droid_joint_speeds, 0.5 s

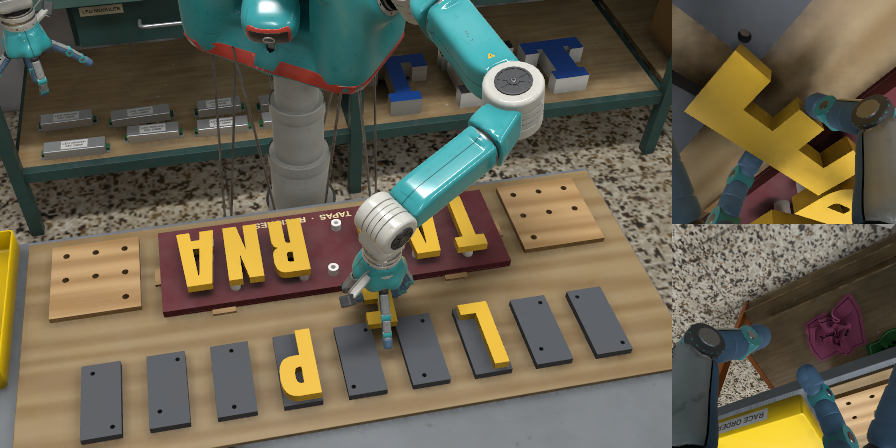R joints 76 77 -64 116 99 -89 -2, 412 -306 182, 2 2 -100, 53 85 3, 30, tips 0 -21 123, 96 0 108, 0 22 123, -96 0 108. L joints 62 69 -69 81 -83 83 -31, 473 414 42, -15 -10 -98, 58 -81 -1, 44, tips 0 28 123, 96 0 109, 0 -30 123, -96 0 109. Torso joints 473. Base. Camera 1268 744 1115, -61 -31 -73, -46 89 0

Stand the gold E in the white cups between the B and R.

[0.00, 0.00, 0.00, 0.00, 0.00, 0.00, 0.00, 0.76, 0.000, 0.000, 0.000, 0.000, 0.000, 0.000, 0.000, 0.000, 0.000, 0.000, 0.000, 0.000, 0.04, 0.04, 0.02, 0.04, 0.02, 0.05, 0.02, 0.81, 0.000, -0.059, -0.044, -0.015, 0.000, 0.012, 0.000, 0.073, -0.069, 0.016, 0.000, 0.012, 0.000, 0.000, 0.000, 0.000]
